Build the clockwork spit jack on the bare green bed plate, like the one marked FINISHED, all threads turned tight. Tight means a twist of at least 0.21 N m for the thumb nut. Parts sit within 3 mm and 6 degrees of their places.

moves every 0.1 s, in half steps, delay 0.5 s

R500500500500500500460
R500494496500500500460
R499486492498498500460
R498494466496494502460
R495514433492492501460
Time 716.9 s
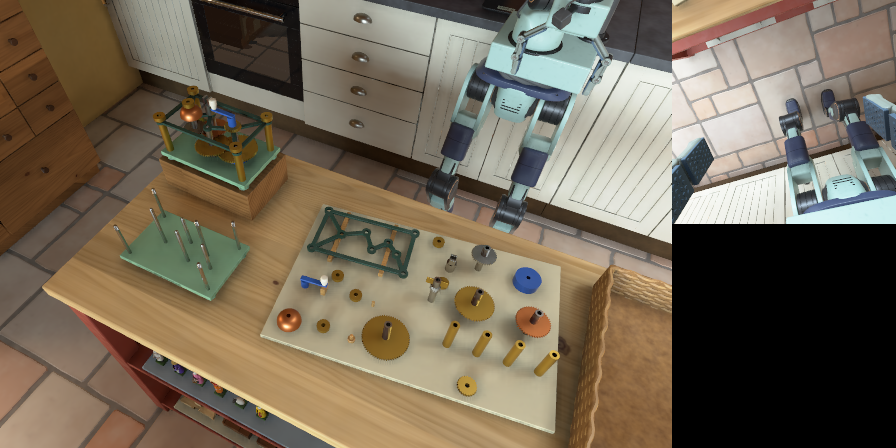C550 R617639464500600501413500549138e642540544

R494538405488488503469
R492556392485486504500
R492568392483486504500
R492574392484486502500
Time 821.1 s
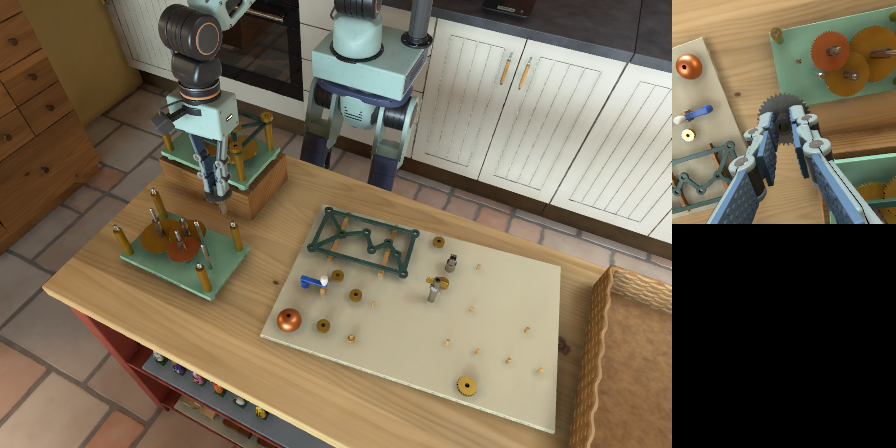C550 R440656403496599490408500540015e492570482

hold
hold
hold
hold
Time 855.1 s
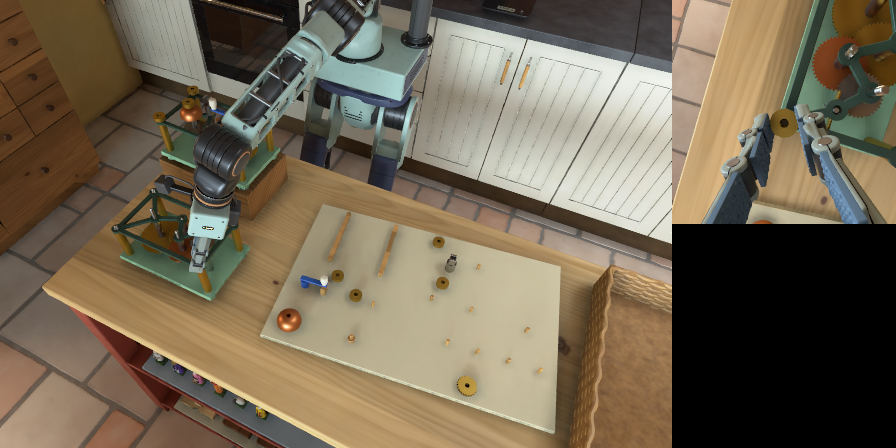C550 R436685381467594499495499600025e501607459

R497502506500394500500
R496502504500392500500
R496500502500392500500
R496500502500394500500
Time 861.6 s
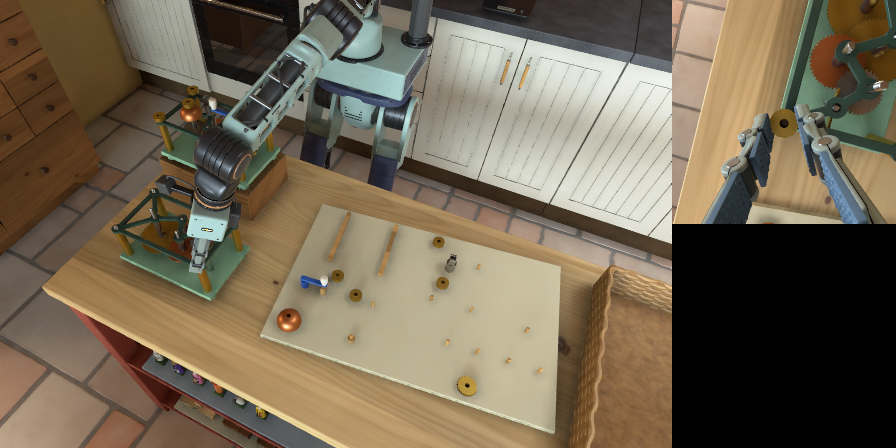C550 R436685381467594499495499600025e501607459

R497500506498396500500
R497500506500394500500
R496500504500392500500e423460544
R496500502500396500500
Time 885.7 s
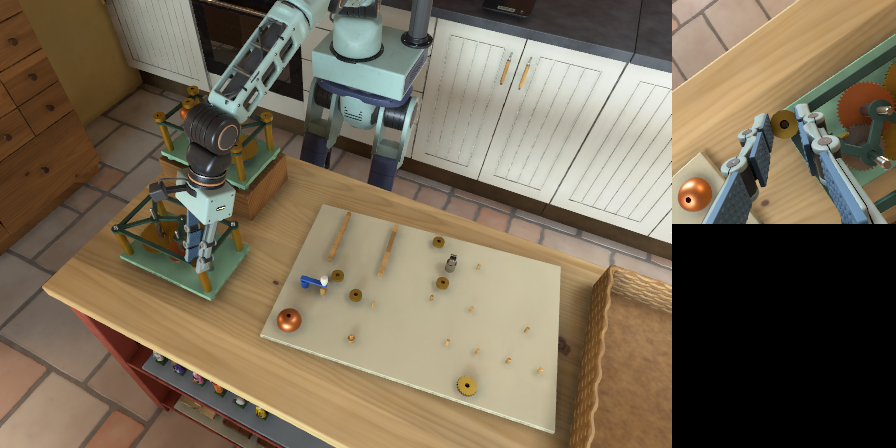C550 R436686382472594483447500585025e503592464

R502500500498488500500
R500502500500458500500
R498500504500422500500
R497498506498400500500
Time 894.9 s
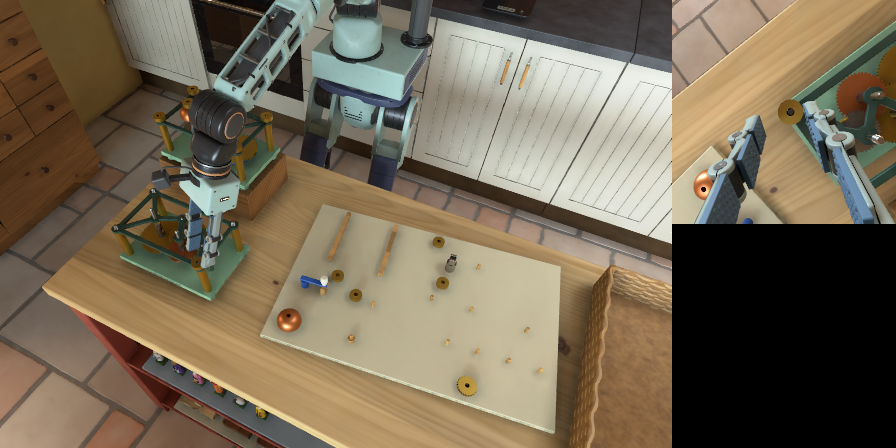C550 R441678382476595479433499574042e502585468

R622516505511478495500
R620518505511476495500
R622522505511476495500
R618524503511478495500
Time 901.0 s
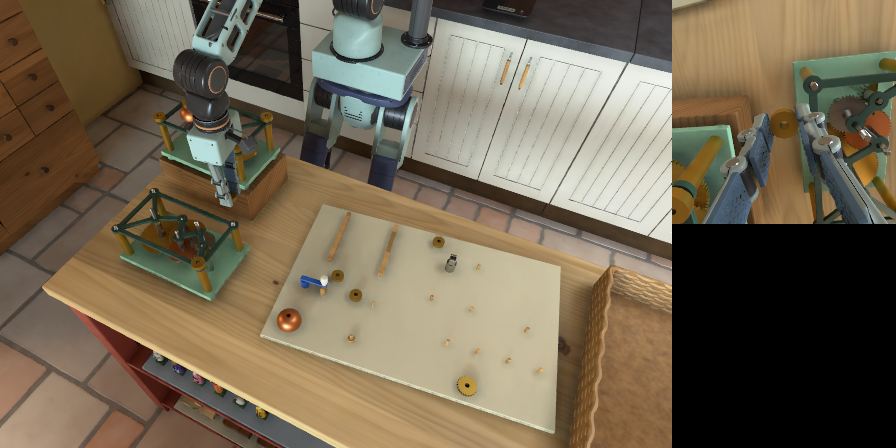C550 R441677420501600500478500402026e481569489

R400520527500468500500
R438520517500480502500
R475518505500492502500
R496508500
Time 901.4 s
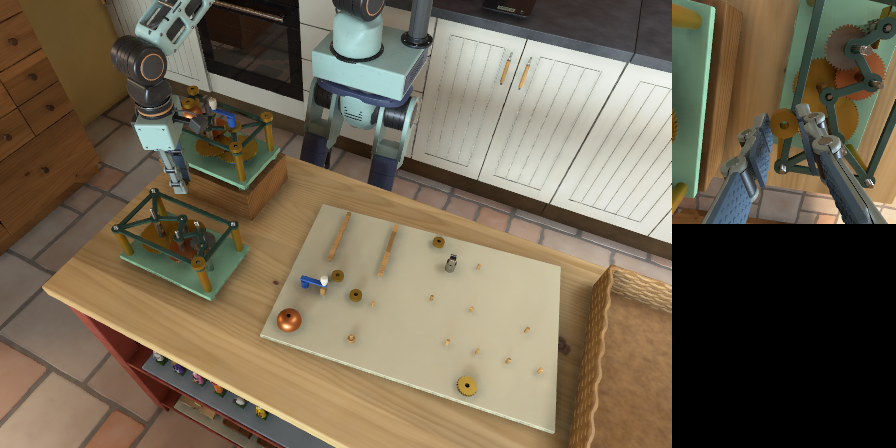C550 R418676427501600500504500400026e471574491

hold
hold
hold
hold
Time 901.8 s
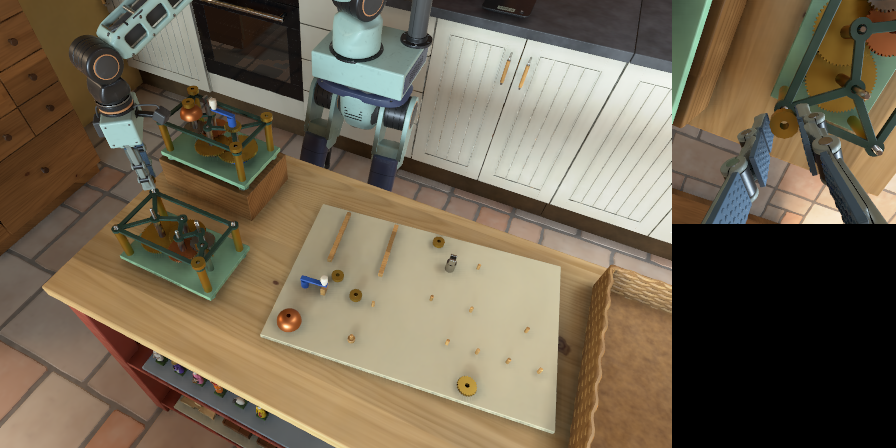C550 R400681432501600500523500403026e458586493

hold
R504504498498500500500
R506510499498498500500
R504514500
R502516500
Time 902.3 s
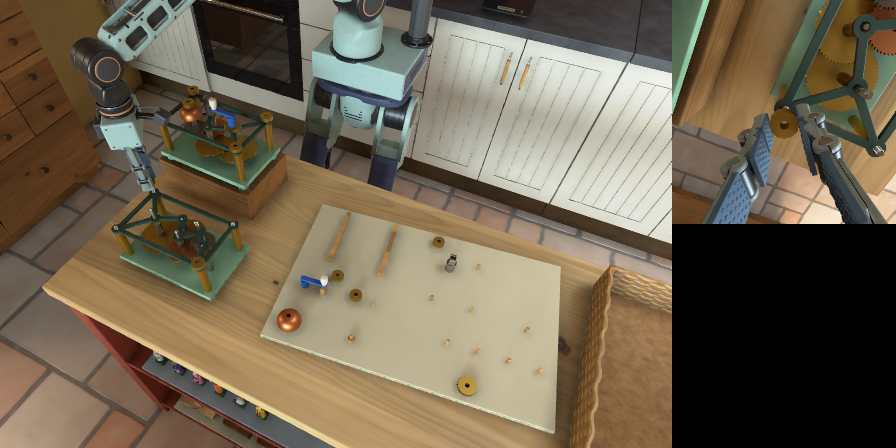C550 R400681432501600500523500403026e458586493

R500514500
R500512500
hold
hold
R500504498500548498500
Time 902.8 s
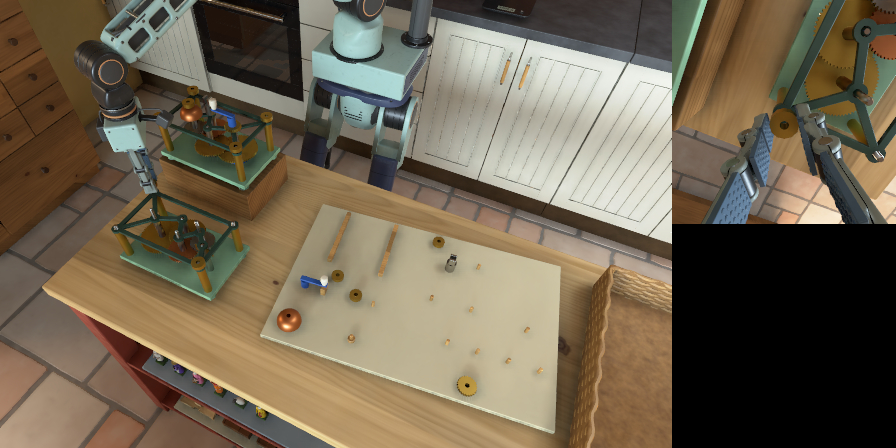C550 R401683432501600500524499403026e458586493

R500504498500596498500
R500502498500612500500e521500478
R500502498500616500500
R500502498500616500500
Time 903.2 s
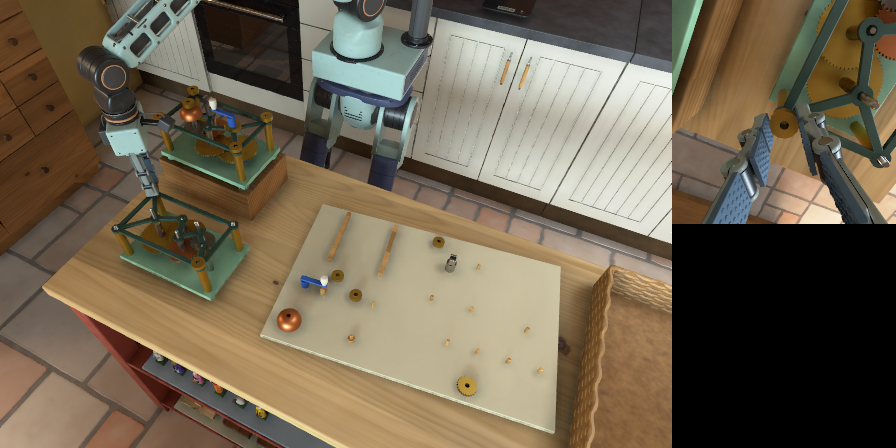C550 R401685432500600500524500403026e458587493

R500502498500614500500
R500502498500612500500
R500502498500616500500
R500502498500614498500
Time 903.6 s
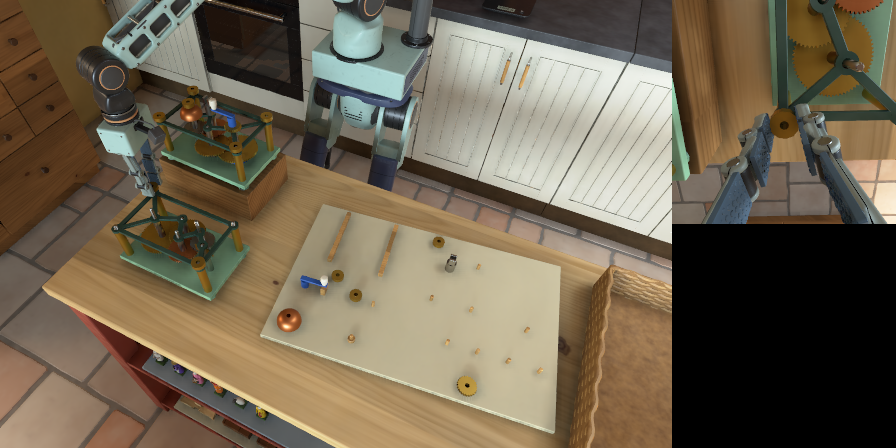C550 R401685432501600500457500410025e461587489

R500502498500614498500
R502502498500614500500
R502502498500614498500
R502500498500614498500e516510480
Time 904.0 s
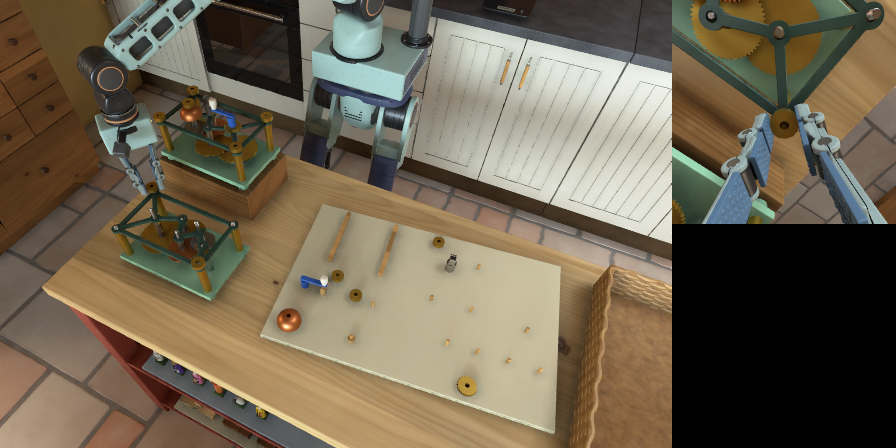C550 R400685432501600500407501464025e464587486

R502500498500612500500
R502500498500614500500
R502500498500614498500
R504500498500614498500
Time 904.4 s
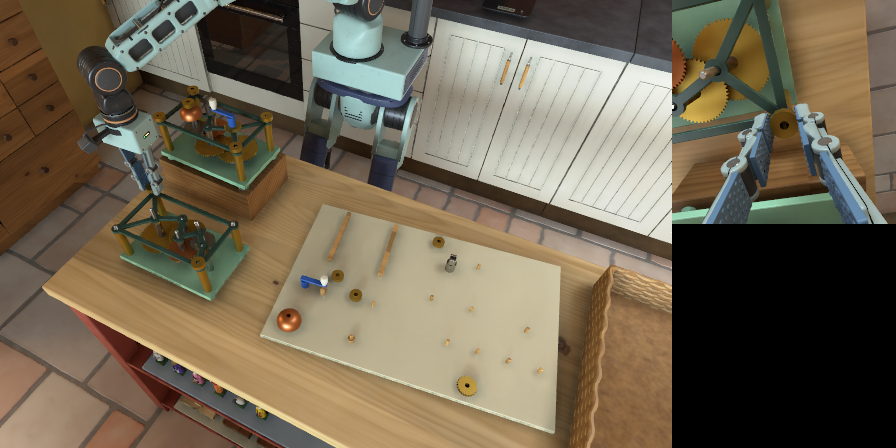C550 R400685432500600500413500549025e467588483

R504500498500614500500
R504500498500614500500
R504500498500614498500
R504500496500614498500
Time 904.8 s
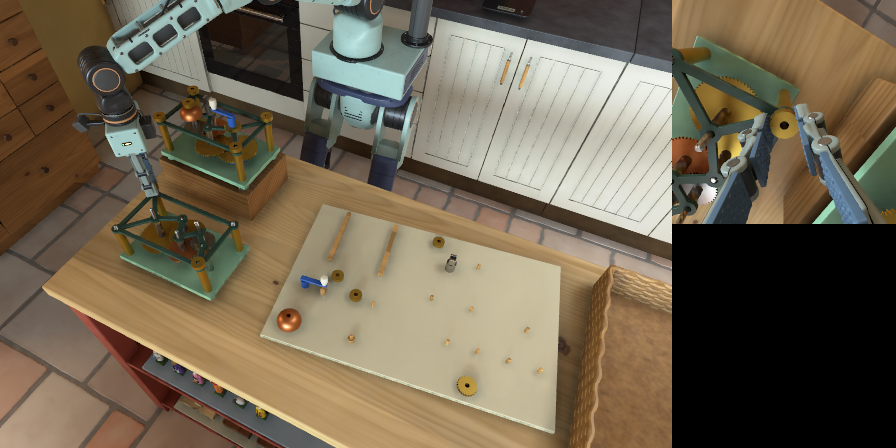C550 R400685432501600500481500598025e470590479

R504500496500614498500e518514486
R504500496500616498500
R504500496500606498500
R504500496500564498500
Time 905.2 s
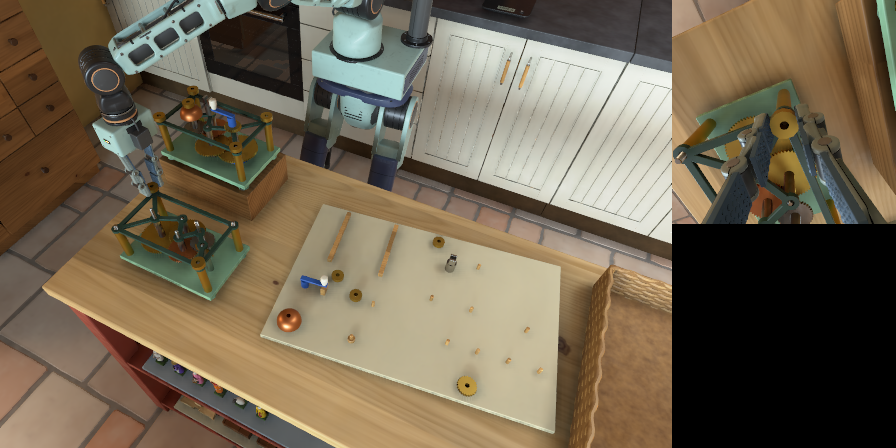C550 R400685432501600500563499577025e472592476

R504500496500522498500
hold
hold
R503500494500492498513
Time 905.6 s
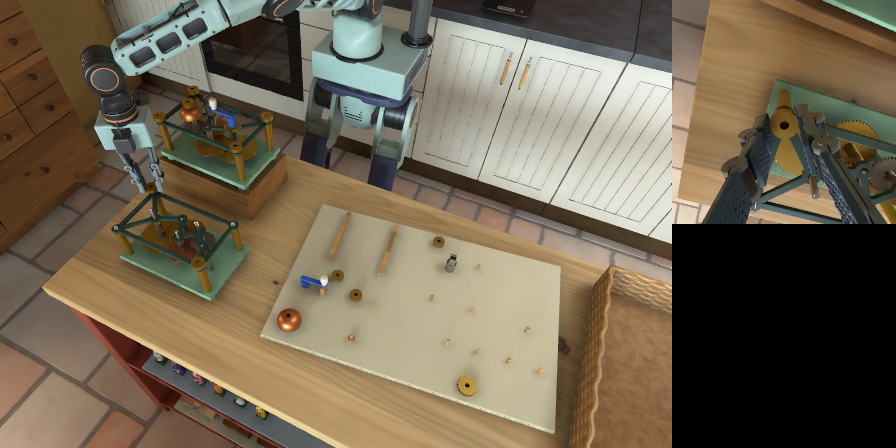C550 R400685432501600500600499491025e476595473

R503500494500476498500
R502500498500440500500
R500500502500406500500
R500500502500392500500
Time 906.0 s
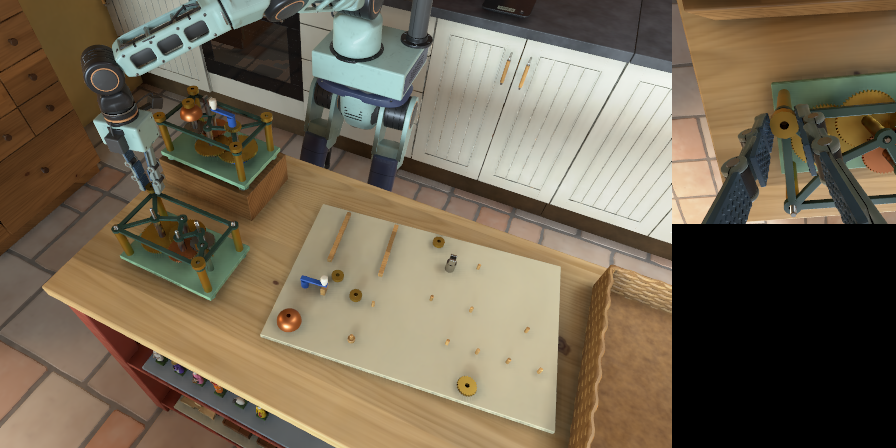C550 R400685432501600500596499472025e476595472

R498500502498386500500
R498498502498388500500e491490511
R500498502500390500500
R500500498500388500500
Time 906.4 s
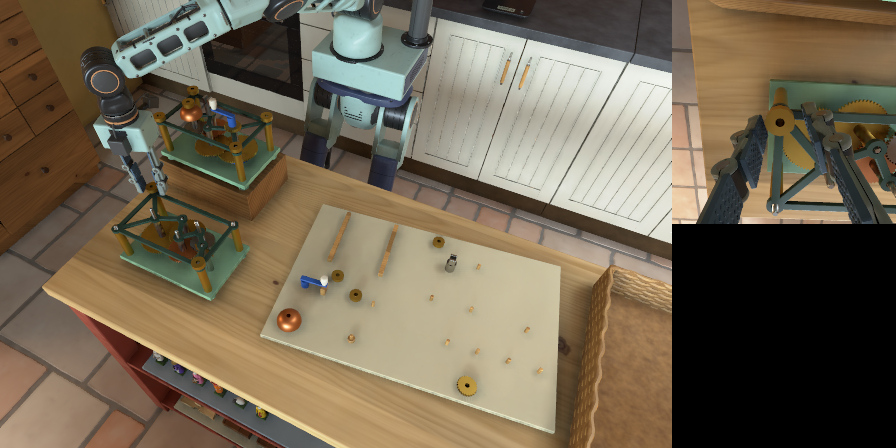C550 R401685431501600500600499495038e475595473

R500500500500386500500
R500500502500390502500
R500500500498388500500
R500500500500388500500
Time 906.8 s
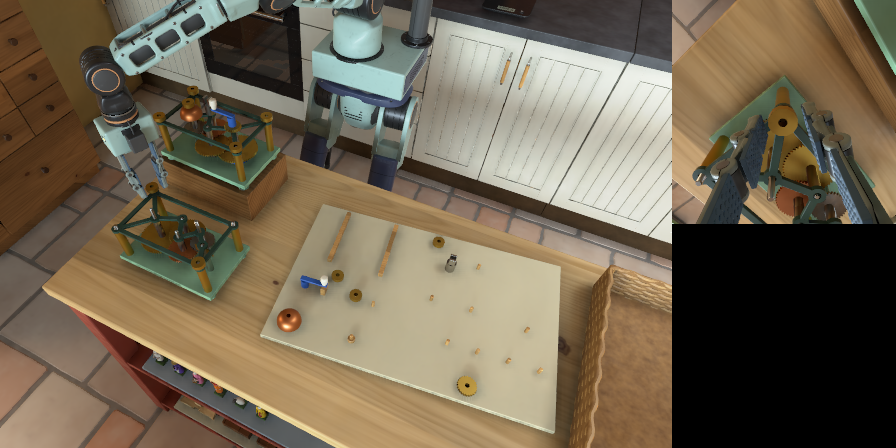C550 R400685432501600500563499578038e472592476

R498500500500386500500
R500500500500386500500
R500500502500390500500
R500500500498390500500
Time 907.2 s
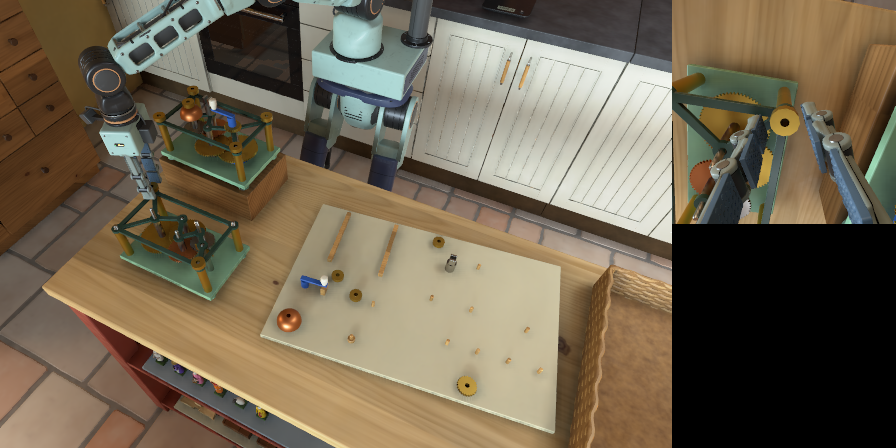C550 R400685432501600500492500600038e471590479

R500500500498388500500e491496511
R500500500500386500500
R500500498500388502500
R498500500500386502500
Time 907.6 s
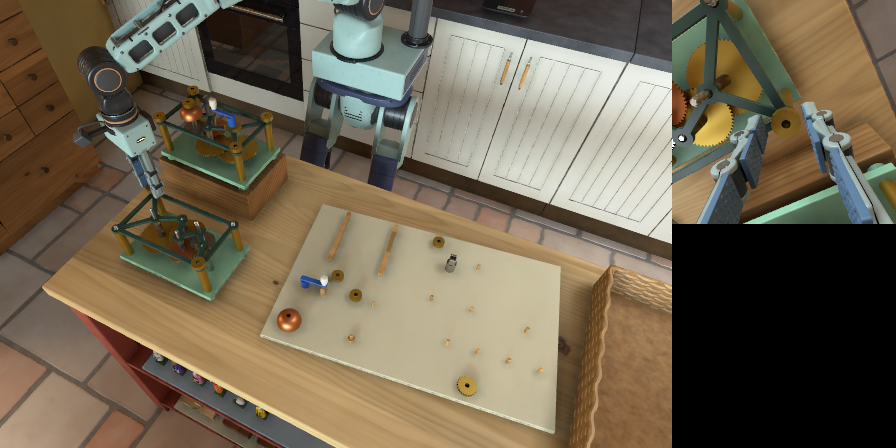C550 R400685432501600500419501558038e467589483

R500500502500386500500
R500500500500390500500
R500500500500388500500
R500500500500388500500
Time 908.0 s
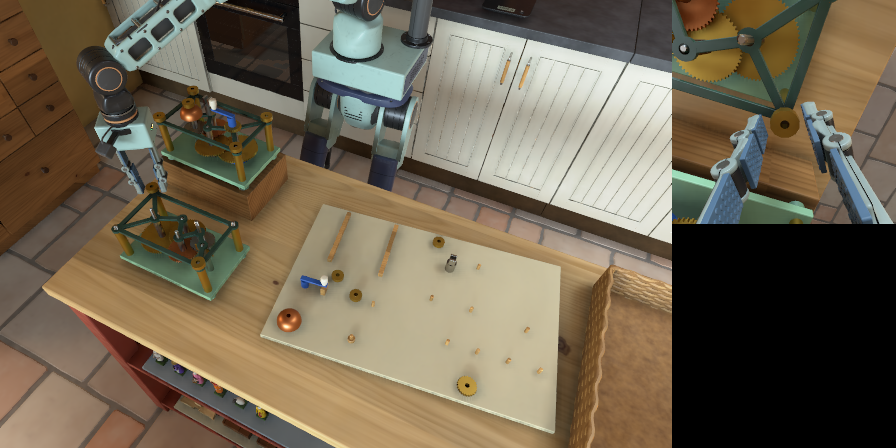C550 R401685432501600500403501477038e464588485

R500500500500396500500
R500500500500436500500
hold
hold
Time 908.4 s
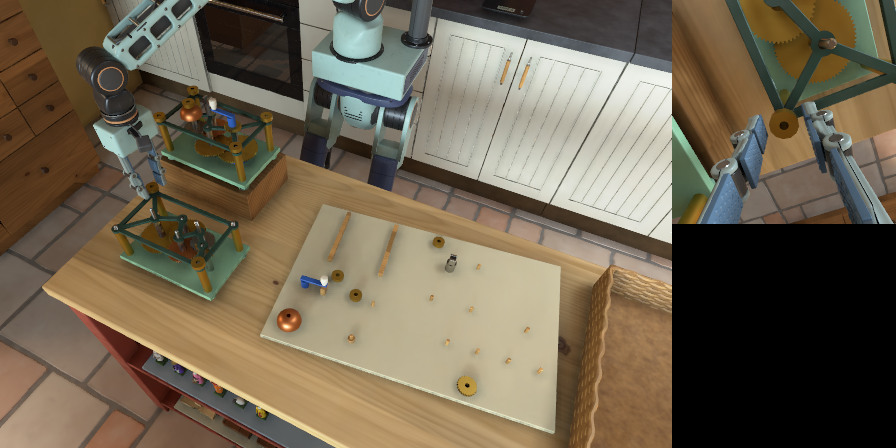C550 R400685432501600500454500411038e461587489

hold
R500500500500502500477
R500500500500510500500
R500500500500548500500
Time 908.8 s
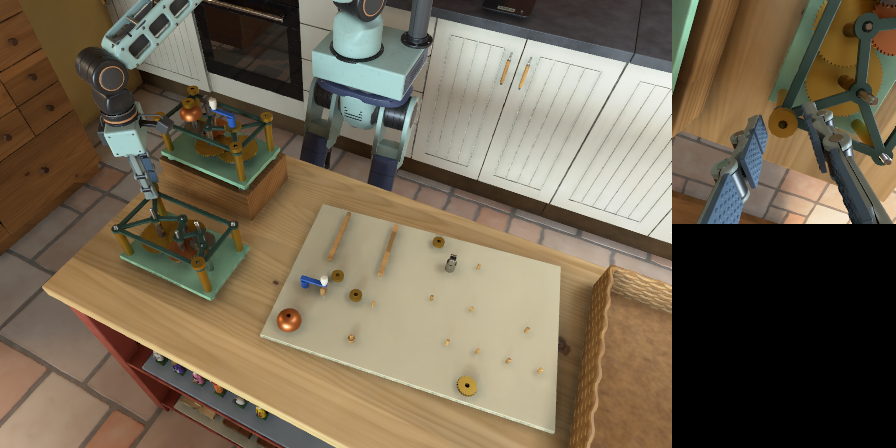C550 R400685432501600500523500403038e458587492

R500500500500590500500
R500500498500608500500
R502500498500612500500
R502500498500612500500
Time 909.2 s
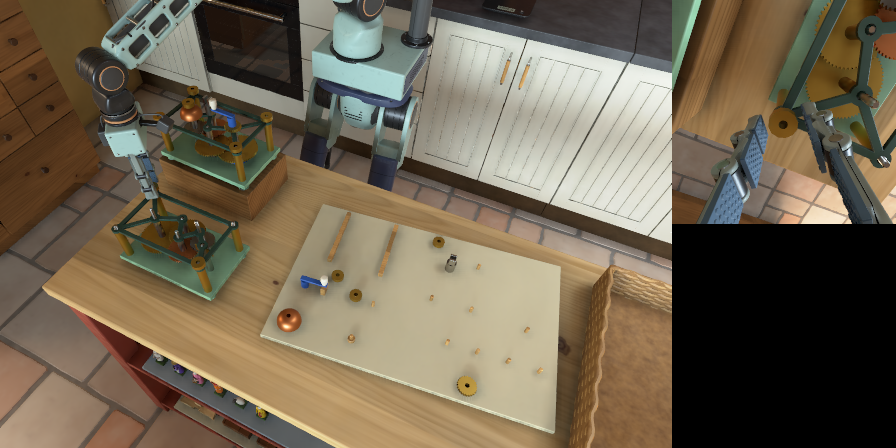C550 R400685432501600500523500403035e458587492

R502500498500614500500
R502500498500612500500e520502480
R502500498500614500500
R502500498500612500500
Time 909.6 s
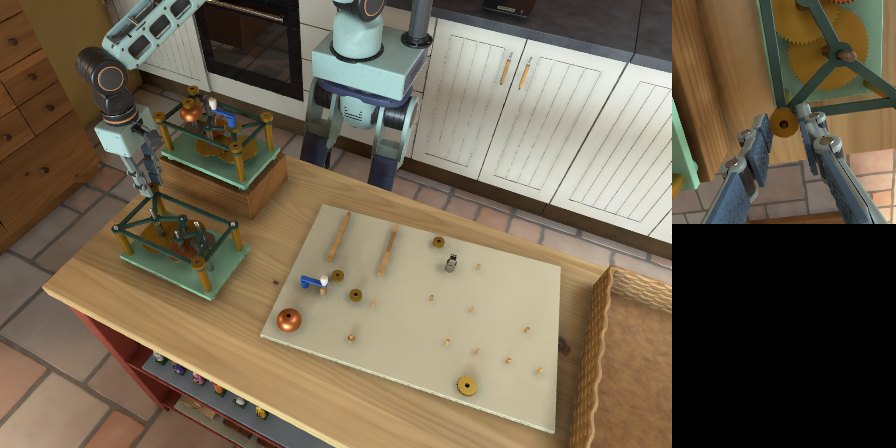C550 R400685432501600500448501415027e461587489

R502500498500612500500
R502500498500614498500
R502500498500612498500
R502500498500612500500
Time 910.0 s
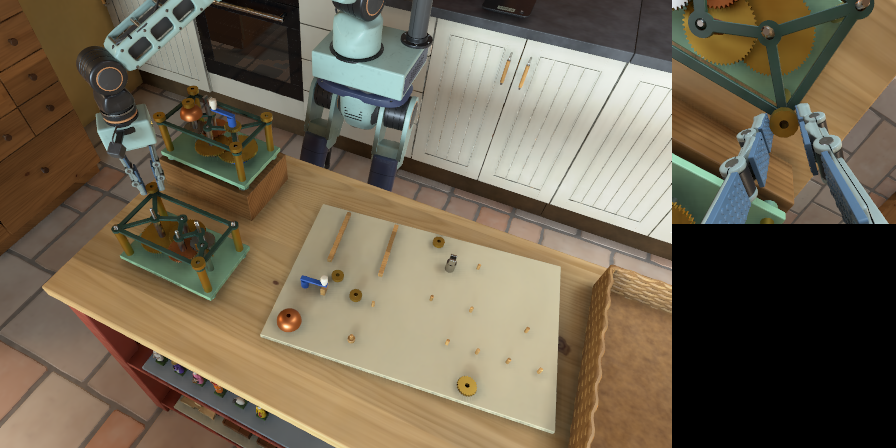C550 R400685432501600500403501474027e464587486

R502500498500612500500
R502500498500612498500
R502500498500614498500e516514480
R502500496500614500500
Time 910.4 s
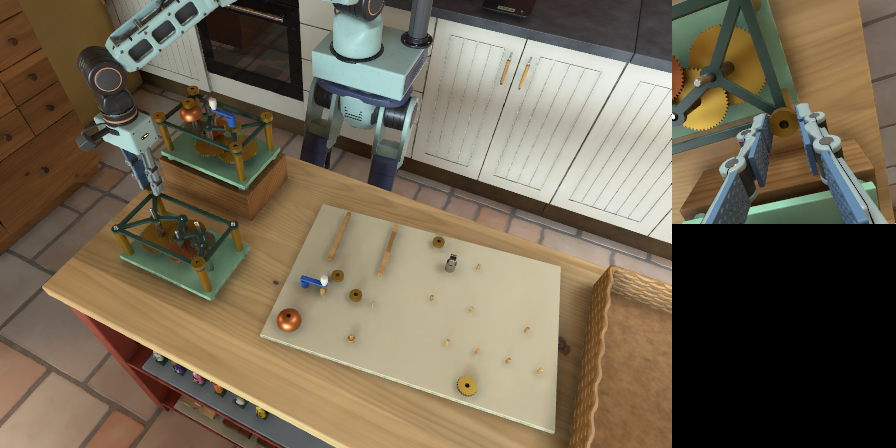C550 R400685432501600500418501557027e467588483

R504500496500614500500
R504500496500614500500
R504500496500612498500
R504500496500614498500
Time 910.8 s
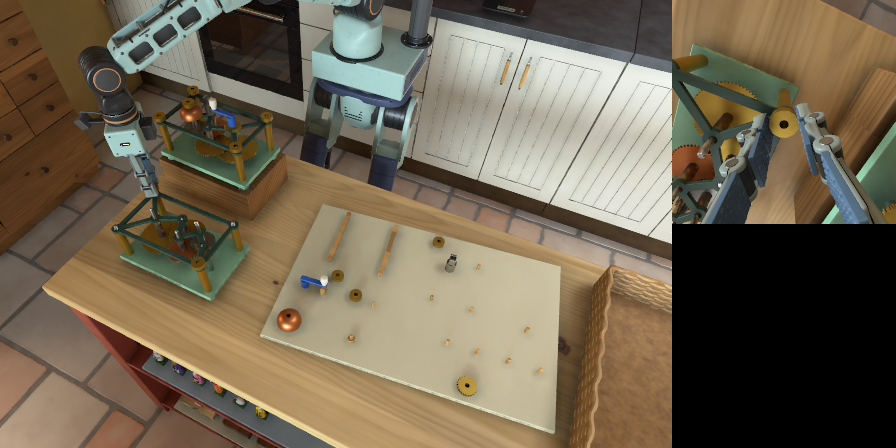C550 R400685432501600500490500600027e470590480

R504500496500612498500
R504500496500612498500
R504500496500604498500
R504500496500564498500
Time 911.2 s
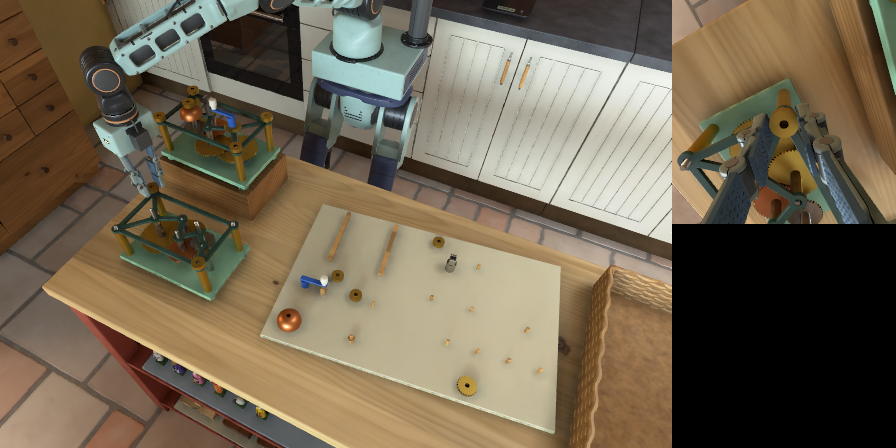C550 R400685432501600500570500571027e473592476

R504500496500522498500
hold
hold
R504500496498490498511
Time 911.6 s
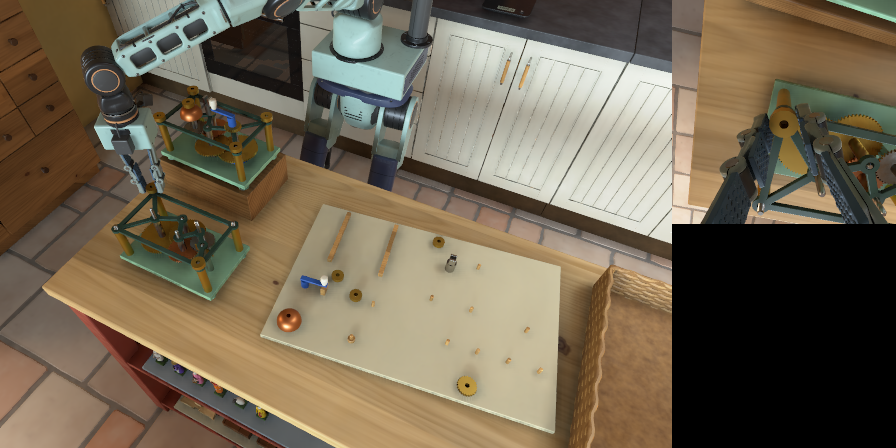C550 R400685432500600500600500494027e475594473

R504500496498476498500
R502500498500440500500
R498500502500404500500e493496507
R498500502500390500500
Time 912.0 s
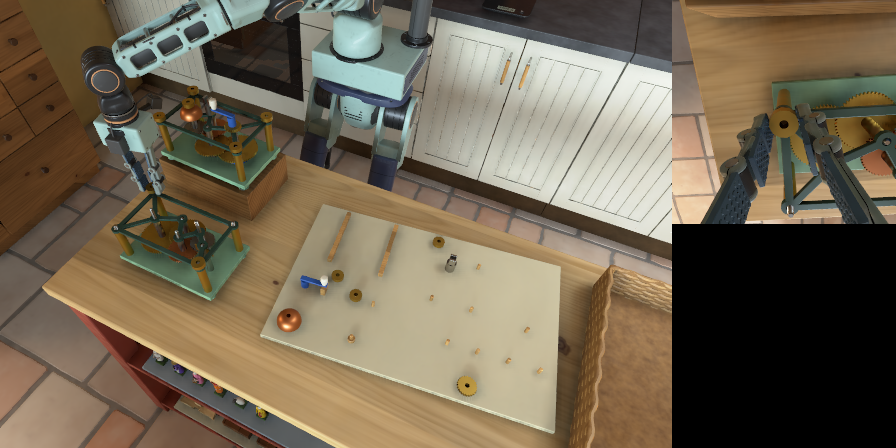C550 R400686432500600500597500474027e476595473

R498500502500390500500
R500500500500388500500
R500500502500388500500
R500500502500390500500
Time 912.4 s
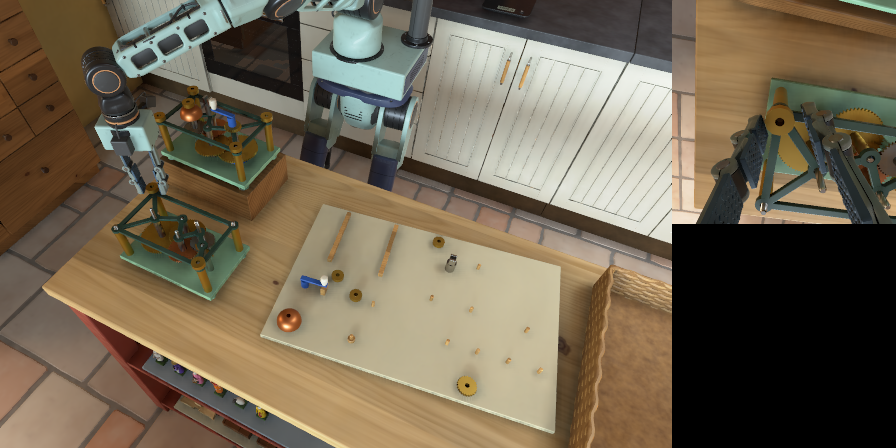C550 R401685431501600500598499519038e475594474

R500500502498388500500
R500500500498386500500
R500500500500388500500
R500498498500388502500
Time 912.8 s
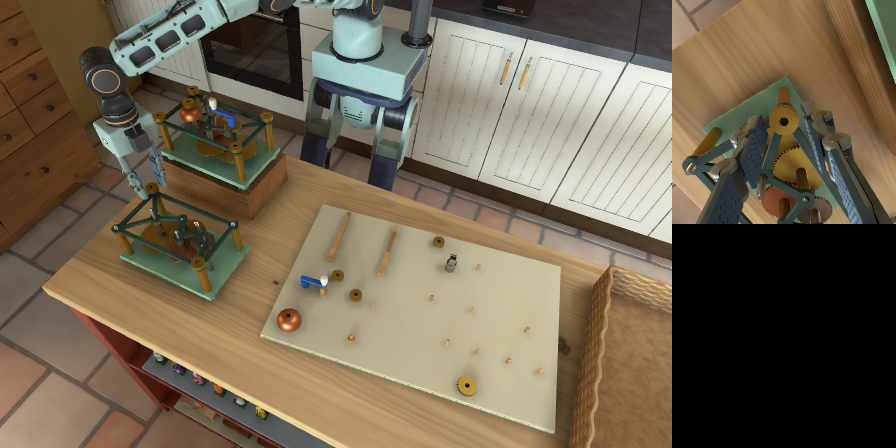C550 R401686432501600500551499586038e472592477

R498500500500390502500e491494511
R500500500500388500500
R500500500500390500500
R500500500500388500500
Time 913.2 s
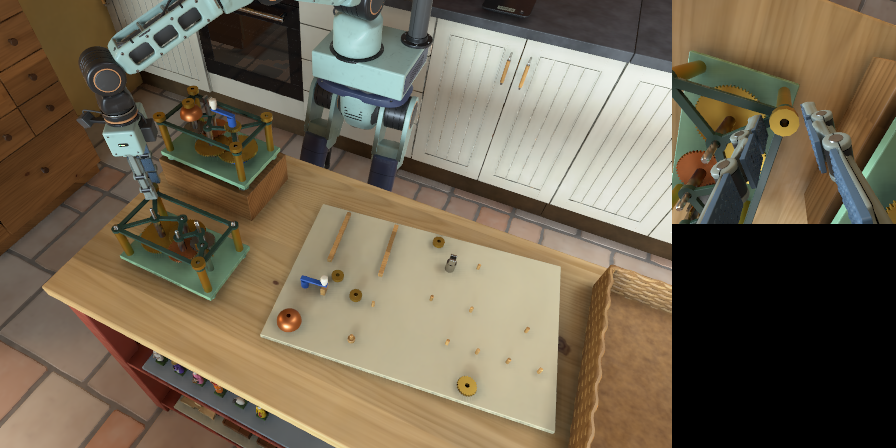C550 R400686432501600500477501597038e470590479

R500500502500388500500
R498500500500390500500
R500500500500388500500
R500500500500386500500
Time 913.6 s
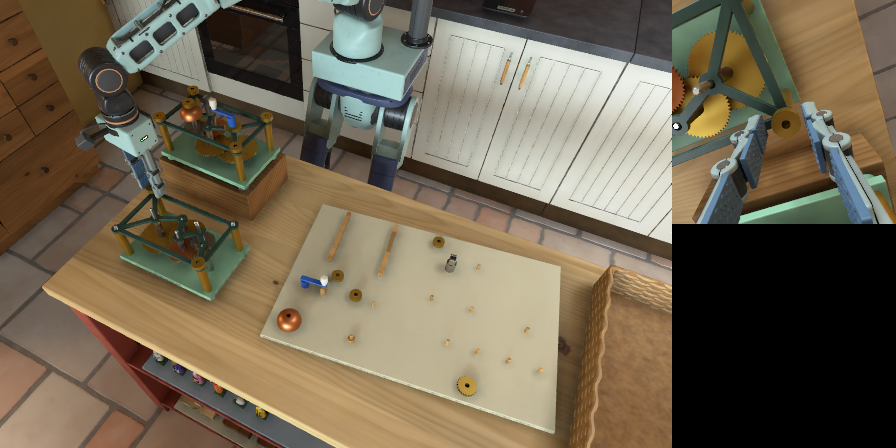C550 R400686431501600500412501547038e467589482

R500500500500388500500e489498511
R500500500500388500500
R500502500500388500500
R500502502498388500500
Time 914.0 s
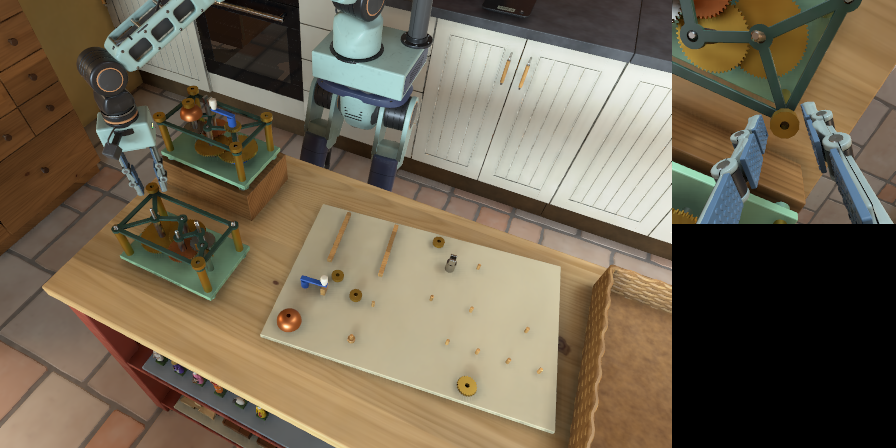C550 R400686432501600500411501454038e463588487

R500500502498396500500
R500498500500436500500
R500500498500478500500
R500502500500496500500
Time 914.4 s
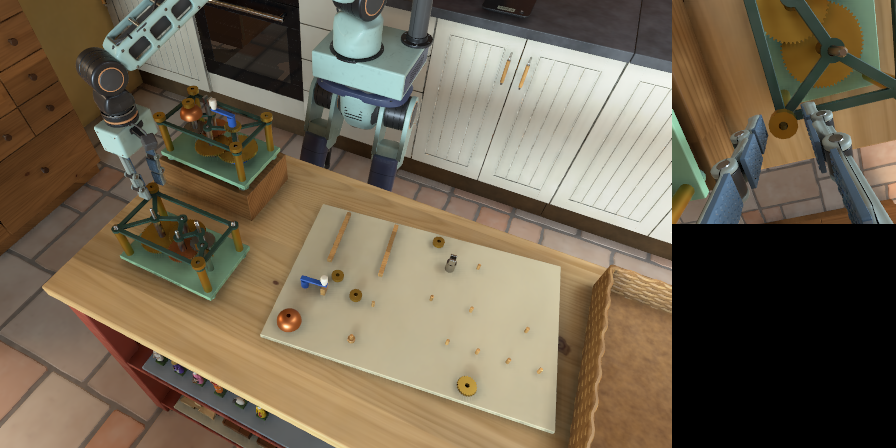C550 R400685431501600500466501406038e461587489

hold
R500498500500502500477
hold
R500500500500510500500
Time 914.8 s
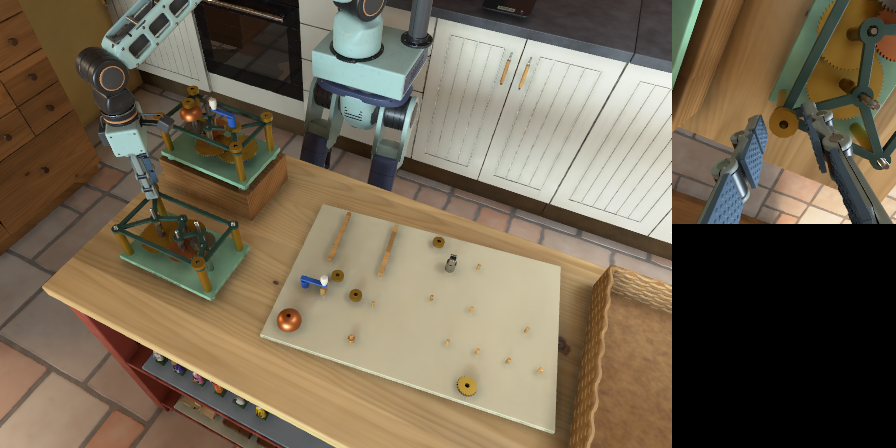C550 R400685431501600500527499404038e458587492

R500500500500550500500
R500500498500590500500
R500500498500610500500
R500500498500612500500
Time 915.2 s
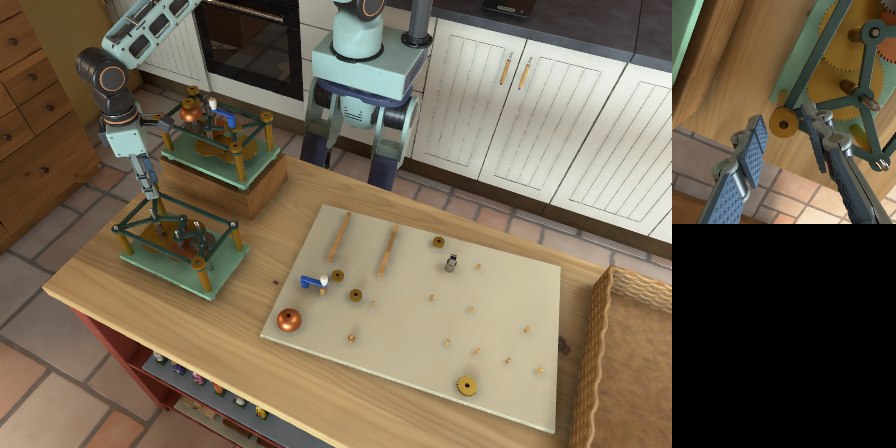C550 R400685432501600500527499404035e458587492

R500500498500614500500
R502500498500614500500e521502478
R502500498500612500500
R502500498500614500500
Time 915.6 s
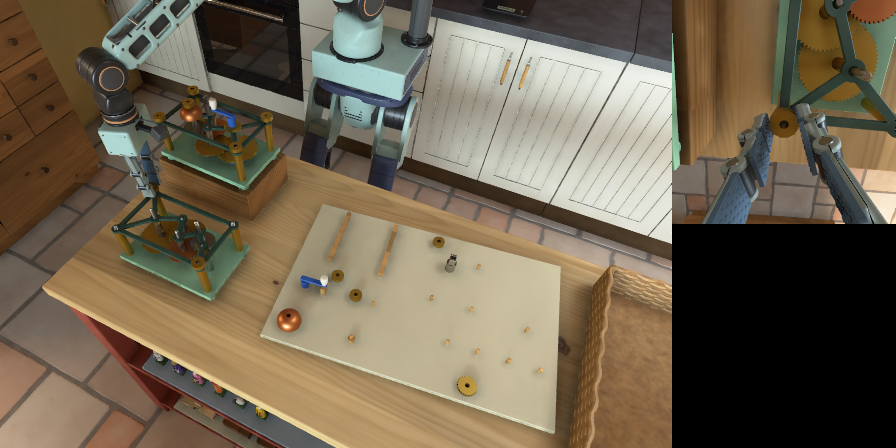C550 R400685432501600500470500405026e460587490

R500500500500614498500
R502500500500614498500
R502500500500614498500
R502500500500614498500
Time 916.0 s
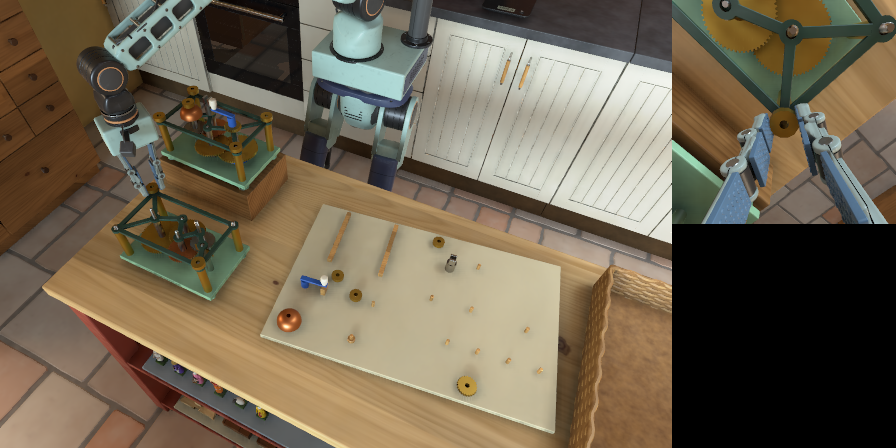C550 R400686432501600500412501452026e463587487

R504500500500612498500
R504500500500614498500
R504500498500612496500
R504500498500614496500e516516482
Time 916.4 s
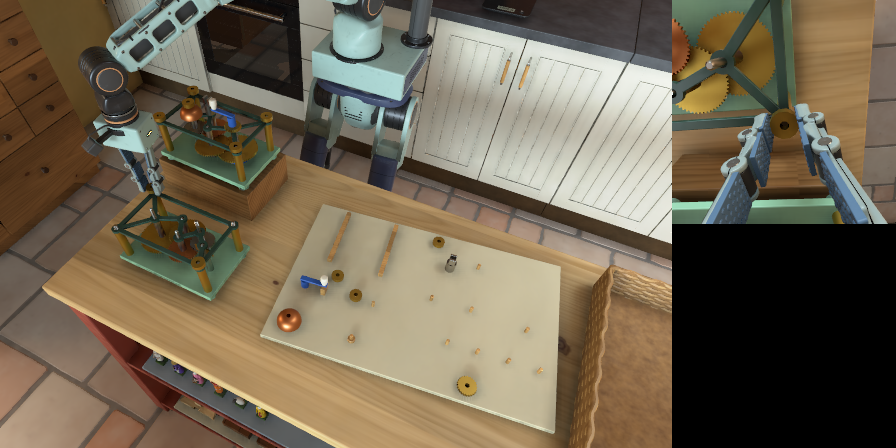C550 R400686432500600499412500547025e467588483

R506500499500614498500
R506500497500614500500
R506500497500614498500
R506500497500614498500
